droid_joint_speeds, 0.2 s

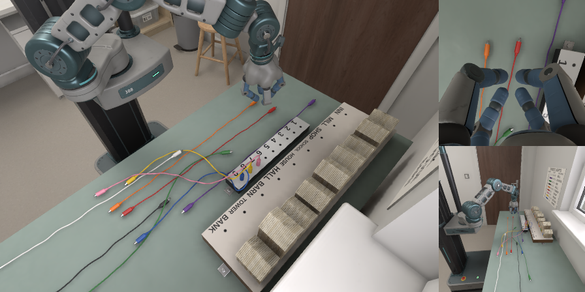R joints 51 -91 47 72 -16 52 93, 511 251 851, -2 21 -98, 77 -62 -15, 23, tips 0 -21 157, 21 0 157, 0 21 157, -21 0 158. Torso joints 555. Camera 841 -270 1404, -43 41 -80, 74 68 -5

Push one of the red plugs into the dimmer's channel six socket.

[0.20, -0.16, 0.09, 0.22, -0.02, -0.61, 0.42, 0.86, 0.000, 0.000, 0.000, 0.000, 0.000, 0.000, 0.000, 0.000, 0.000, 0.000, 0.000, 0.000, 0.000]
